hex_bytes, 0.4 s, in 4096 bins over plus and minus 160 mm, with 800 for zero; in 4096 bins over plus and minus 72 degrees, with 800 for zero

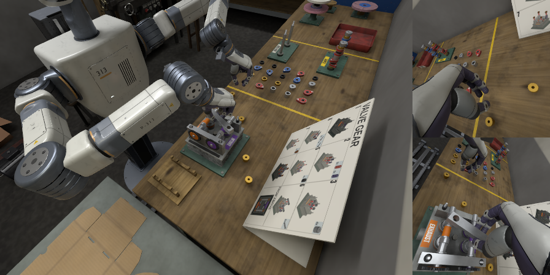R 7 467 428, -1 100 -1, 78 1 63, 13, tips 16 33 124, 24 61 125, 6 60 126, -10 43 56, -22 42 51. L 109 521 662, 0 100 0, -100 0 -1, 12, tips 15 -33 125, 24 -60 126, 7 -60 125, -10 -41 66, -21 -39 60. Camera 657, -5 80 60, 100 6 0

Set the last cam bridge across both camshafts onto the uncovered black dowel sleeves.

96BA60881802800679FFF800800800800800800800800800800800800800800800800800800800800800DD4800800800800800800800800800800800800800800800
